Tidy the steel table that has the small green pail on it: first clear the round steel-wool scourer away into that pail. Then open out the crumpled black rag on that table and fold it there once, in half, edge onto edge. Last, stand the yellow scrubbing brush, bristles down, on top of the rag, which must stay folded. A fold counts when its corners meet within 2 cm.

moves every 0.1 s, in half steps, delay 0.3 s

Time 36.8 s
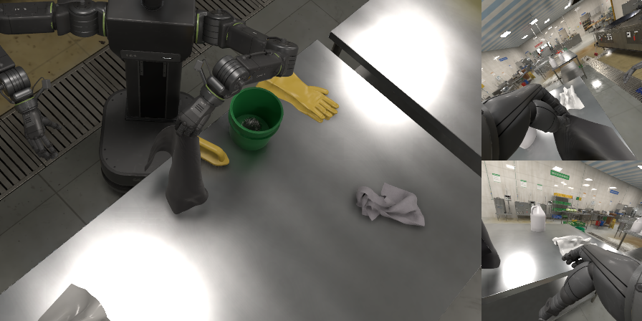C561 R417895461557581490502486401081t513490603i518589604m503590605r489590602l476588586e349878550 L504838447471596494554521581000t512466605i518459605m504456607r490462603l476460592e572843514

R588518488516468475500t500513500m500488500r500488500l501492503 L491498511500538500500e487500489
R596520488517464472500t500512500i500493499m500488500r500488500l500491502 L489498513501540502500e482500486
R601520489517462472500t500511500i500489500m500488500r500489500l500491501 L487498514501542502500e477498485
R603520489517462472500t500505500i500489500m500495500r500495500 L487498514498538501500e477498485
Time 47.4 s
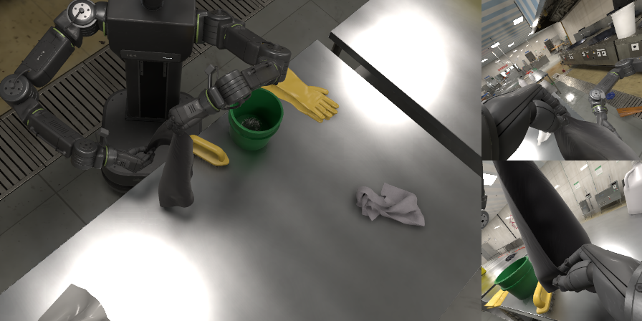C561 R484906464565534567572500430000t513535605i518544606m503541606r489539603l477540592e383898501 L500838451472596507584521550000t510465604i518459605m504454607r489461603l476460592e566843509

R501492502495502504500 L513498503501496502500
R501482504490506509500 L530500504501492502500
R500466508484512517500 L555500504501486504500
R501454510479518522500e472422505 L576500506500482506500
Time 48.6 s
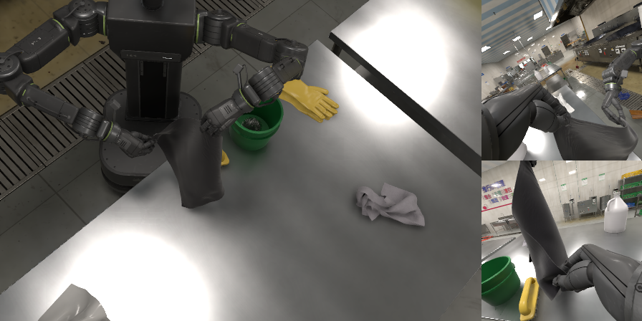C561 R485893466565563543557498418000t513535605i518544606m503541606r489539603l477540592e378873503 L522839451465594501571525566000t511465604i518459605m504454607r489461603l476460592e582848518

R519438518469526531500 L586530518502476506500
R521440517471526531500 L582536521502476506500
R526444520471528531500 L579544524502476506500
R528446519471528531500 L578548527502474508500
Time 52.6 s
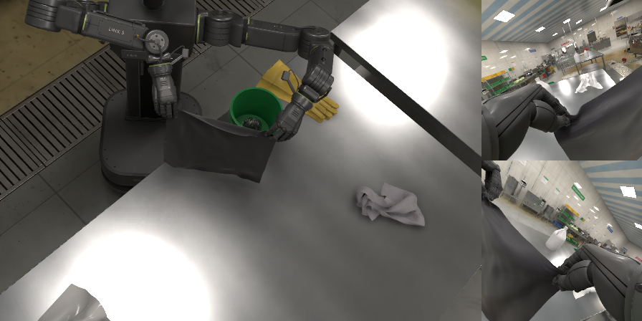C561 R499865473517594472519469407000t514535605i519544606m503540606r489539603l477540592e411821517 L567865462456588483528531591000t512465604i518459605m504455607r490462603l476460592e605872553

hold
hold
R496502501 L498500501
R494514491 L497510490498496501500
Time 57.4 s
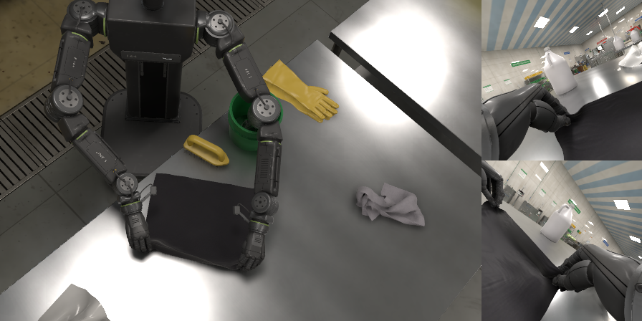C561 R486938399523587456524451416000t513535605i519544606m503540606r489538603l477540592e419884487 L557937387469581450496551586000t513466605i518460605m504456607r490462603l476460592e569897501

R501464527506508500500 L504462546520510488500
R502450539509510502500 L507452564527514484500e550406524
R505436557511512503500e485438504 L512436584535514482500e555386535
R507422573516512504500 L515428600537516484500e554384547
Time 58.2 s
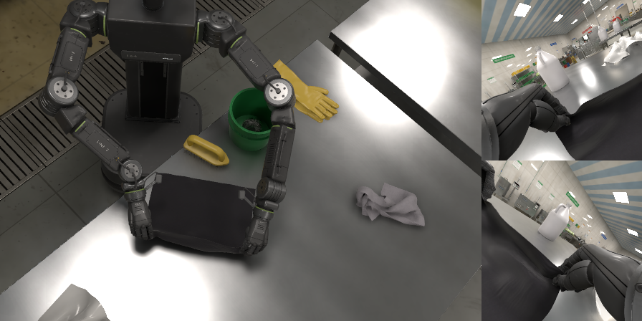C561 R487928407520590460518457412000t514535605i519544606m503540606r489538603l477540592e416874487 L559928399474591468509536593000t512465604i518459605m504455607r490462603l476460592e580878507

R501468541i496474486 L502466545
R499484521 L501482525
L499494513504502499500
hold
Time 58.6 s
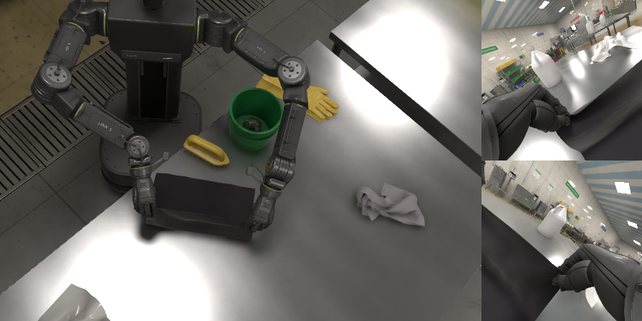C561 R489916420516593466513464408000t514535605i519544606m503540606r489538603l477540592e413862490 L561916414476595482516522596000t512464604i518459605m504455607r490462603l476460592e588866517

hold
hold
hold
hold
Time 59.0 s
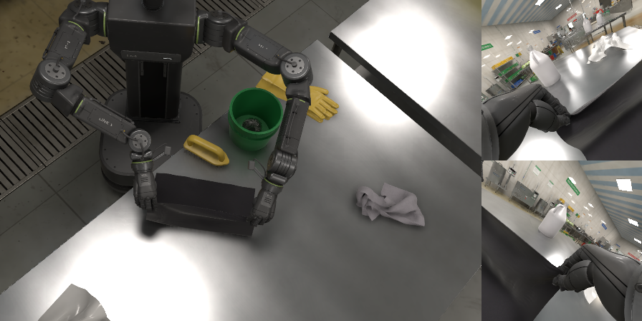C561 R489915422515593467512466407000t513535605i519545606m503540606r489538603l477540592e413860490 L561915417476596485517520597000t512464604i518459605m504455607r490462603l476460592e589865518

Re503496497 Le496496495
Re503494497 Le496492493
Re505490495 Le498488492
Re505490495 L497500503e498486492
R499500502e504488493 Le497482490
Re504488493 Le497480490
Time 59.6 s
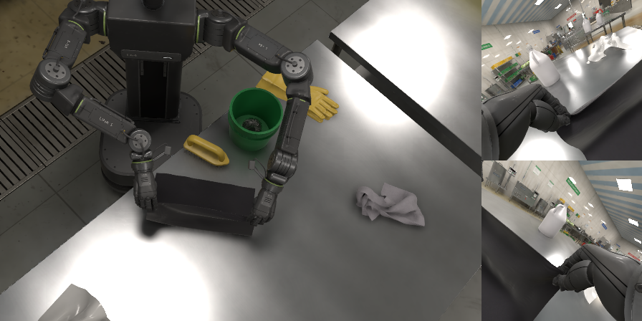C561 R489915423515593468512466407000t513535605i519545606m503540606r489538603l477540592e413860490 L561915417476596485517519597000t512464604i518459605m504455607r490462603l476460592e589864518

Re506486492 Le497478490
R497500503e507484494 Le495476489
Re507484494 Le495478489
Re507484494 Le495478489
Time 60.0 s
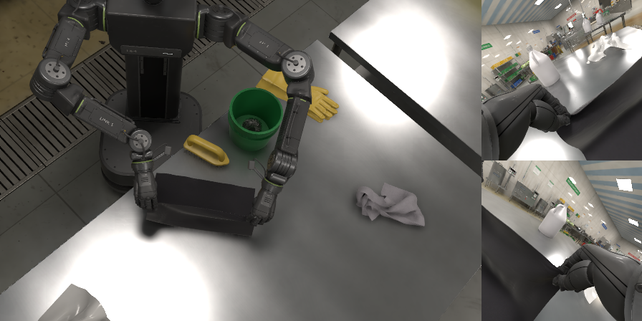C561 R489915423515593467512466407000t513535605i519545606m503540606r489538603l477540592e413858489 L561915417476596485517519597000t512464604i518459605m504455607r490462603l476460592e589861518

Re507484494 L499498502e495478489
Re507486494 Le495478489
Re509484494 Le494478487
Re509484495 Le492476488
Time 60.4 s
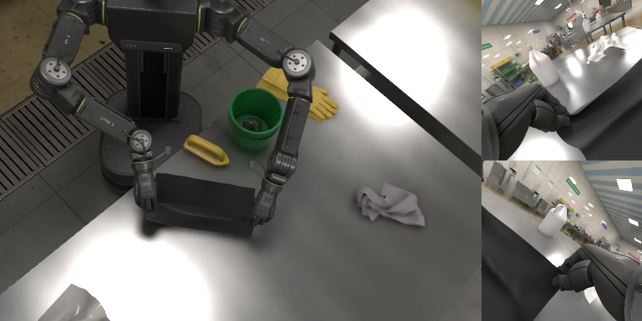C561 R489915423515593467513466407000t513535605i519545606m503540606r489538603l477540592e414855488 L561915417476596485517519597000t512464604i518459605m504455607r490462603l476460592e589857517

Re509484495 Le492480488
Re510484497 Le492480488
Re512482497 Le491480488
Re512484499 Le489480489
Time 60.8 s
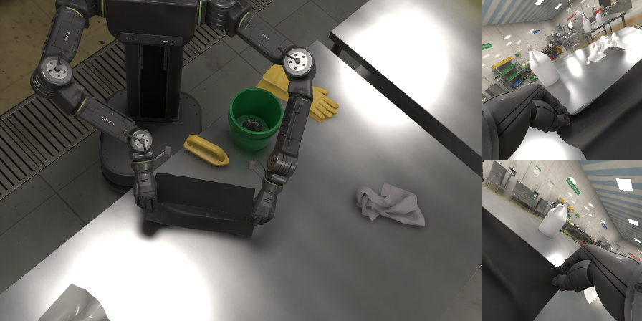C561 R489915423515593467512466407000t513535605i519545606m503540606r489538603l477540592e415852487 L561915417476596485517519597000t512464604i518459605m504455607r490462603l476460592e588853515

Re512484499 Le489482489
Re510486499 L499496502e489486491
R496498501e511488501 Le492490492
Re508490500 Le490492494
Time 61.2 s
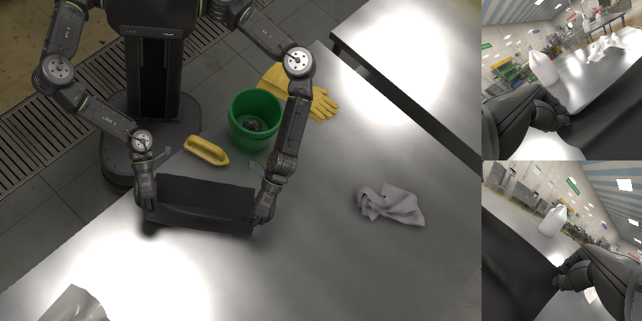C561 R489915423515593468512466407000t513535605i519545606m503540606r489538603l477540592e417849487 L561915417476596485517519597000t512464604i518459605m504455607r490462603l476460592e587849514

Re507492502 Le493496496
R499496502 L499496504
L499494502
hold
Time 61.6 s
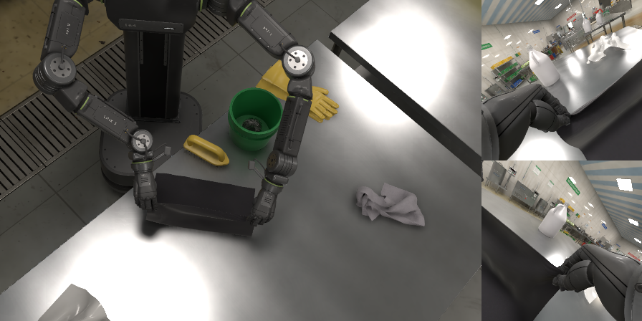C561 R489915422515593468512466407000t513535605i519545606m503540606r489538603l477540592e418846487 L561915417476596485517519597000t512464604i518459605m504455607r490462603l476460592e586846513

hold
hold
R498508515 L498508517
R500522531502502499500e495532504 L500522531502502499500
R502540553502506499500e492548508 L504540553504504499500
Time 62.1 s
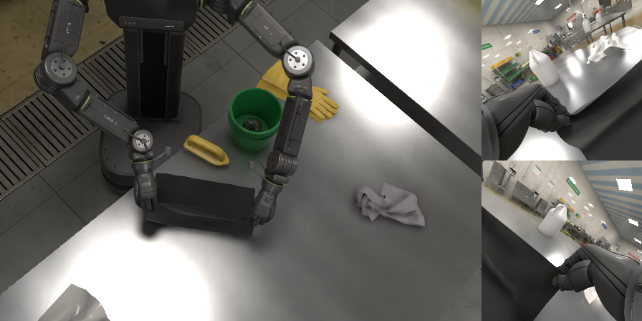C561 R489915423515593467512466407000t513535605i519545606m503540606r489538603l477540592e419846487 L561915417476596485517519597000t512464604i518459605m504455607r490462603l476460592e586846513

R504554567504508499500e498552509 L506554567506506498500
R506564577502508499500 L506564577506506498500
R506570583504508499500e506564513 L506568583506506498500
R507570585504508501500e503572518 L506568583506506498500
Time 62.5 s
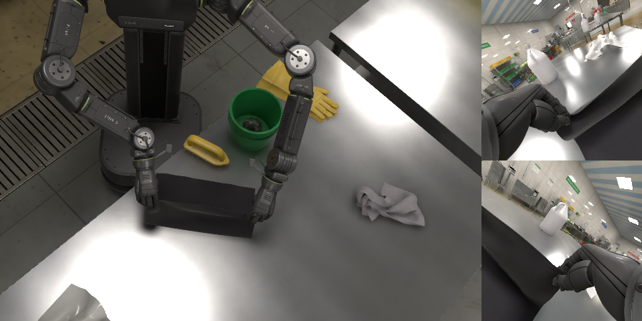C561 R489919428514594468511466406000t513535605i519545606m503540606r489538603l477540592e418849487 L562919422476596486518518597000t512464604i518459605m504455607r490462603l476460592e587847515

R506568583504508501500 L506566581508506498500
R505558571502508499500 L504556569
R505546557502506499500 L503544555506504498500
R501528535 L501528535
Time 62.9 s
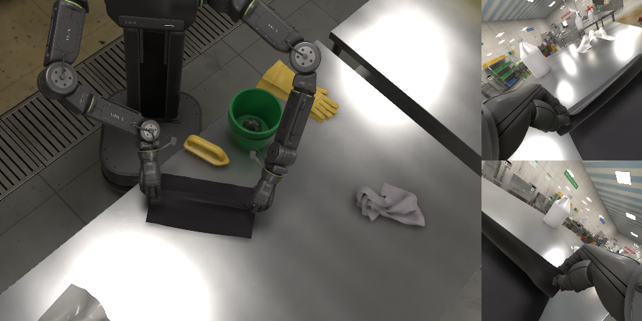C561 R491930441513594469507468405000t514535605i519545606m503540606r489538603l477540592e418859489 L563930435477597490522515596000t512464604i518458605m504455607r490462603l476460592e592850521

L499512519
hold
hold
R499498502
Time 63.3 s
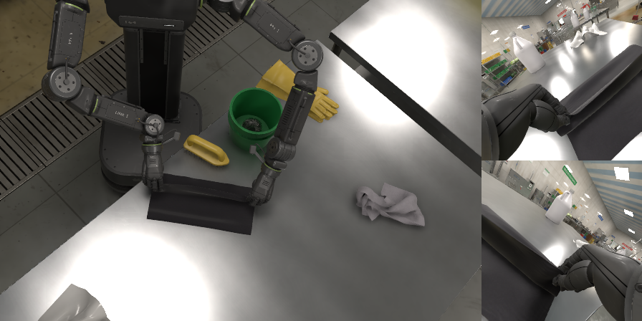C561 R492938449512595470503469405000t514535605i518545606m503540605r489538603l477540592e419867492 L564938443477597493524512596000t512464604i518458605m504455607r490462603l476460592e594854526

hold
R498502509502500499500 L498502509
R499510521504502501500 L499510521499500498500
R501520533506504500500 L502520537499500496500
R502528545511504501500 L503526549498500494500
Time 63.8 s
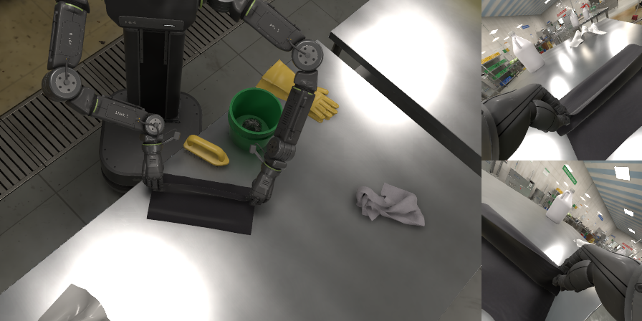C561 R492938449512595470503470405000t514535605i518545606m503540605r489538603l477540592e419867492 L564938443477597494524512596000t512464604i518458605m504455607r490462603l476460592e595854526

R501530543513504501500e512516507 L503530549498500494500
R502530537513502501500e510512506 L501530541
R500522523511502501500 L499526527
R499514513 L498514515499498498500
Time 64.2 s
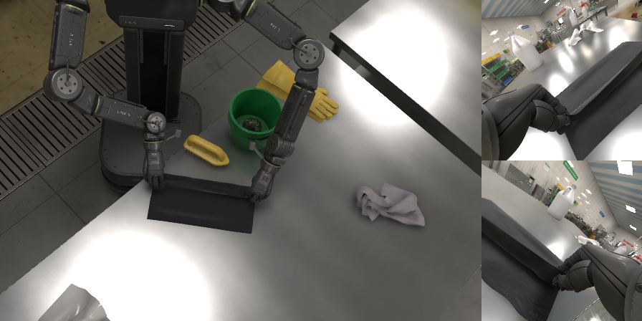C561 R492942455511596474502474404000t514535605i519545606m503540605r489538603l477540592e420870493 L565942449479597493524512596000t512464604i518458605m504455607r490462603l476460592e596854528

Rt505536477i497477488m502490494r500501500l499501500 L500506506t506466479i498519490m501513493r500498500l500498500
Rt502518490i498490495m501501498r499509501l498508501 Lt503484491i499505496m500503496r499490501l499492501
Rt500495499i499508500m500514501r499513500l499514501 Lt501506499i500488501m501491498r499484500l499485500
Rt499486500i499513500m500514501r499518500l500515500 Lt500515500i500485500m502488499r500484499l499484500
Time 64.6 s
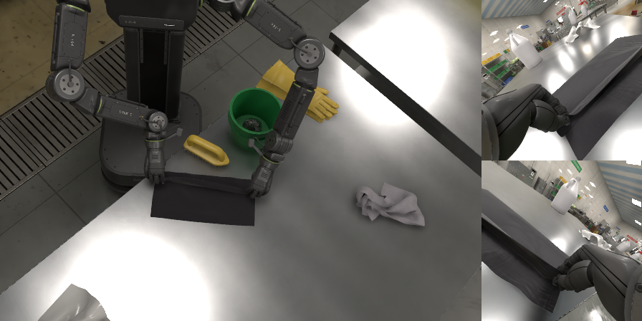C561 R493945458510597479501479402000t514535605i519545606m503540605r489538603l477540592e421871494 L565946453480598492524512596000t512464604i518458605m503455607r490462603l476460592e596855530

Rt499482500i500513499m501515500r501512499 Lt501518501i500486499m502488499r501489499l501488499
Rt499487501i500508499r501507499l500507499 Lt500513501i500492499m500493500
Rt500495500i500502499m501504499l501505499 Lt500504500i500497500l501497499
Ri500499500m500501500r500501500 Li500500501m500500501r500499500
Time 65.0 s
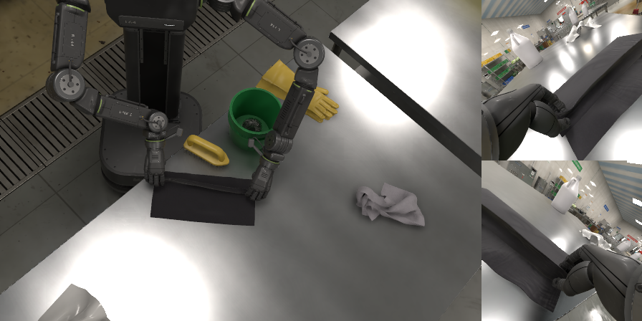C561 R493945458510597479501479402012t513529604i517554606m503552606r488554603l476554593e421871494 L565946453481598492523512596013t513472604i518447606m503447605r489446602l475445592e596855530

Rt500501500
Li500501500
Lt500500501
hold
hold
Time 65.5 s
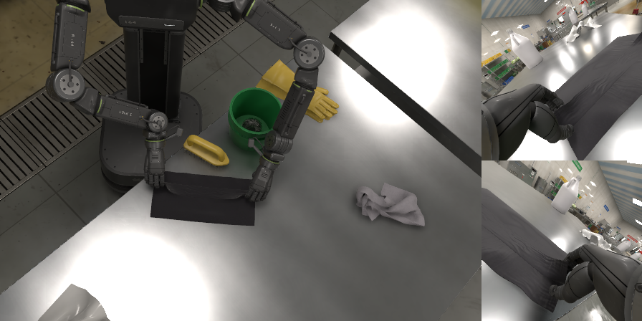C561 R493945458510597479501479402025t513521604i517558605m503558605r489558602l477560591e421871494 L565946453481598492523512596025t512479605i518442605m504442606r490442602l476440591e596855530

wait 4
Le502510506
hold
Le503526518
L496496501500500500500e502532524
Le502538531
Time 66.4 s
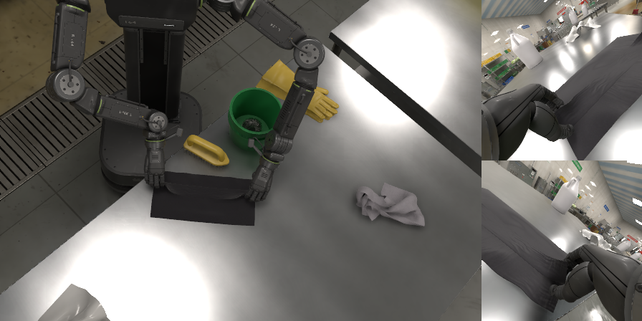C561 R493945458510597479501479402025t513521604i517558605m503558605r489558602l477560591e421871494 L565946453481598492523512596025t512479605i518442605m504442606r490442602l476440591e596855530

Le500540531
Le499540527
Le497542528
R498496507 L498496507e498536530
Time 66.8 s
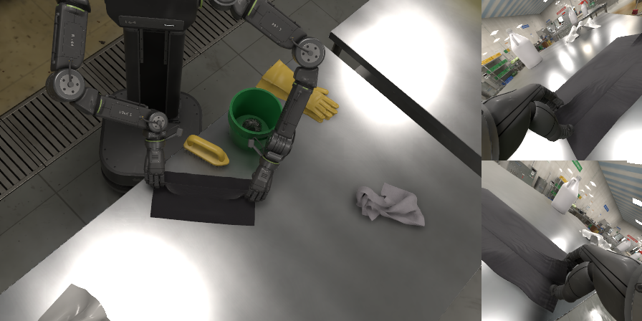C561 R493945458510597479501479402025t513521604i517558605m503558605r489558602l477560591e421871494 L565946453480598493523512596025t512479605i518442605m504442606r490442602l476440591e597859533

R499492519 L497490519502500499500e503518528
R499482534501500498500 L499482534504502499500
R501472541 L501468541506502500500
R501454541 L501452541506502500500
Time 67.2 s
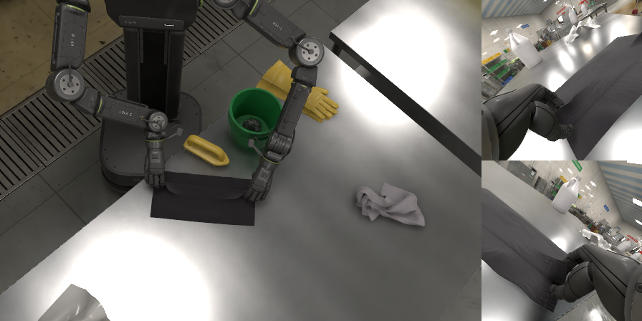C561 R493945459510597479501479402025t513521604i517558605m503558605r489558602l477560591e421871494 L565946453480598493523512596025t512479605i518442605m504442606r490442602l476440591e597865538

R500434531e488468487 L498430532506500500500
R499422521502498499500e485458483 L498418521
R499426511e488460485 L497422513504500499500
R498444507e491472490 L496440509
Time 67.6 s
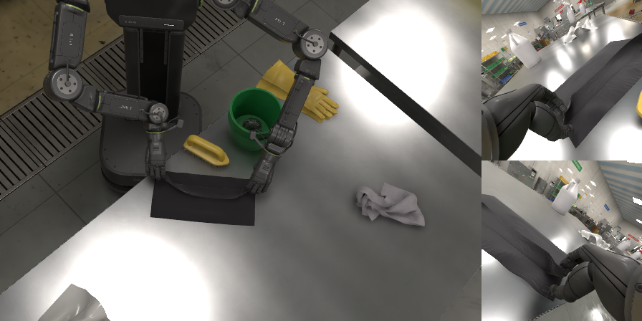C561 R493940465511597480501480402025t513521604i517558605m503558605r489558602l477560591e419871494 L566941459480598496524509597025t512479605i518442605m504442606r490442602l476440591e600863544

R497466505e494482493 L497466505
hold
hold
hold
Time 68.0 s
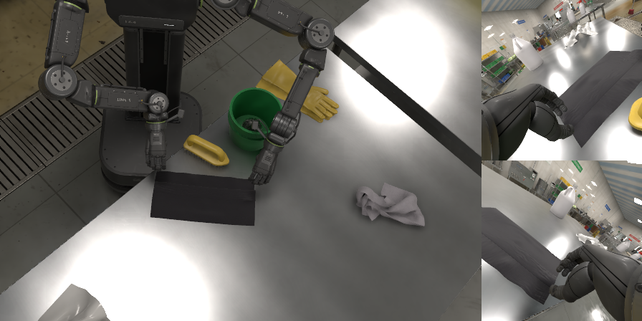C561 R493929467512597481502481402025t513521604i517558605m503558605r489558602l477560591e417865491 L566929461481598498524507597025t512479605i518442605m504442606r490442602l476440591e603856548

hold
R500502494504498501500t500496500i500504500m500504500r500505500l500504500 L497500497501502498500t500504500i500496500m500496500r500496500l500496500
R502504485509496504500t500495500i500505500m500505500l500505500 L497504490505504495500t500505500i500495500m500495500r500495500l500495500
R505510472519492507500m500504500 L499510480509506487500
R508514461525490510500 L498518471514506482500
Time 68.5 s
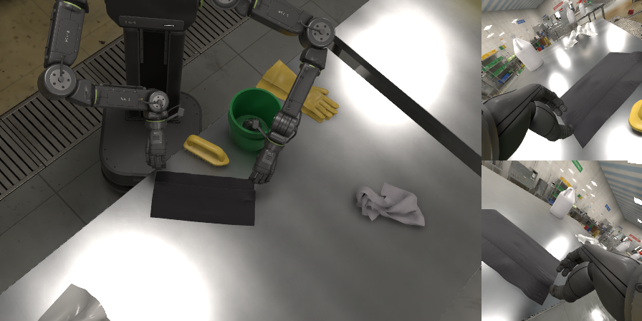C561 R493928467512597481502481402025t513521604i517558605m503558605r489558602l477560591e417863491 L566928461481598498524507597025t512479605i518442605m504442606r490442602l476440591e603855548

R509516450532488512500 L501522465517508477500
R512516445535486513500e533476491 L500524463518508476500
R511516443535486513500 L502524460517508477500
R512516447532486512500 L500528463517508477500
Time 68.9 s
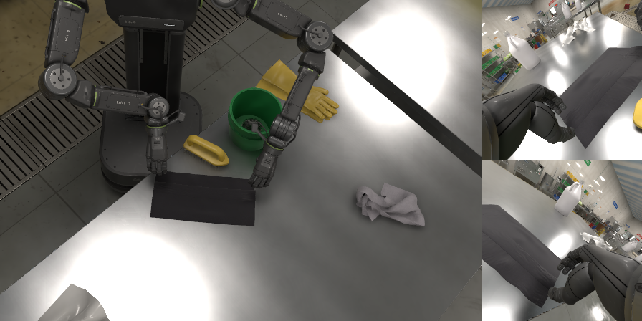C561 R494930463509599490505489401034t513516604i518562606m503563605r489563602l477565591e417862490 L566930458486599503527501596034t512484605i518438605m504437606r490437602l476436591e602858544

R509522458525490510500 L500538471512508482500
R506526469516494506500 L498546478509506487500
R502528483 L498550486
R499526490 L498546492501500496500
